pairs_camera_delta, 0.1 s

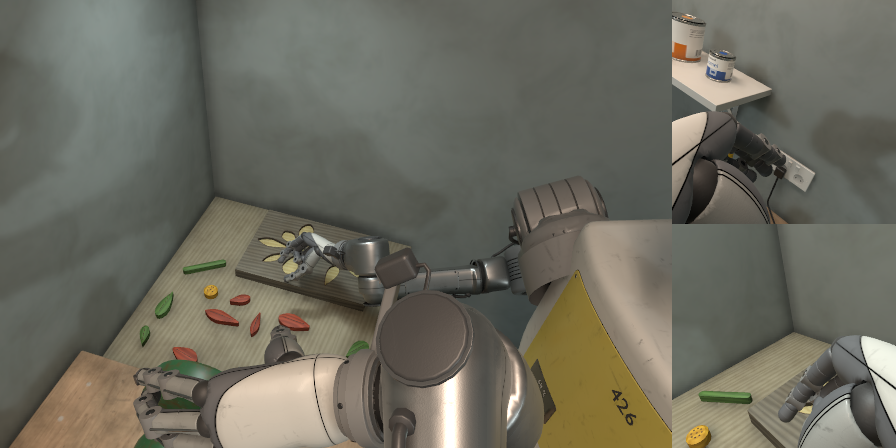R -118 102 1213, -74 59 33, -28 -71 65, 25, tips 14 22 134, 16 79 136, 7 47 80, -11 44 71. L -104 118 459, -48 -6 88, 84 -32 44, 104, tips 9 10 133, 25 -112 135, 6 -113 135, -11 -113 131. Camera 1039, 9 -72 -69

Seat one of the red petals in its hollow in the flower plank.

R: position x=+5 y=+9 z=+6 rotation rx=-2.7 ry=+2.3 rz=+0.3 grip=+1 thumb thumb_x=+0 thumb_y=+0 thumb_z=+0 index index_x=+0 index_y=+0 index_z=+0 middle middle_x=+0 middle_y=+0 middle_z=+0 ring ring_x=+0 ring_y=+0 ring_z=+0 | L: position x=+0 y=+0 z=+0 rotation rx=+0.0 ry=+0.0 rz=+0.1
